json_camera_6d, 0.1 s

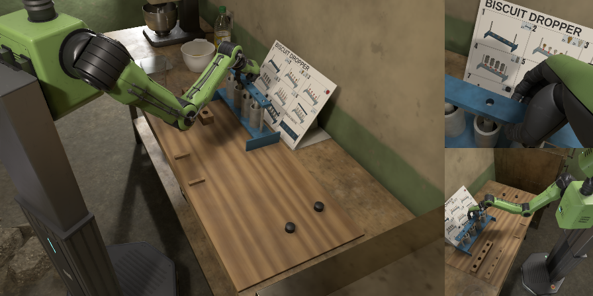R 88 -271 1440, -14 49 86, 92 -26 30, 29, tips 16 26 124, 24 69 125, 7 69 125, -10 43 56. Base. Camera 969, 0 -75 -66
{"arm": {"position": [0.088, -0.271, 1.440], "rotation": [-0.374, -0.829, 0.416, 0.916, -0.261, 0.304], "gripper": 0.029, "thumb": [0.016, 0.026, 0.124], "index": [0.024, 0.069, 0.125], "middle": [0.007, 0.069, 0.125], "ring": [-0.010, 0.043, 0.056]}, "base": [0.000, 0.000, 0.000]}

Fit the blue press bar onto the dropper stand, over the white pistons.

{"arm": {"position": [0.087, -0.269, 1.439], "rotation": [-0.374, -0.830, 0.415, 0.916, -0.261, 0.304], "gripper": 0.014, "thumb": [0.018, 0.048, 0.117], "index": [0.023, 0.058, 0.122], "middle": [0.006, 0.059, 0.121], "ring": [-0.010, 0.043, 0.056]}, "base": [0.000, 0.000, 0.000]}
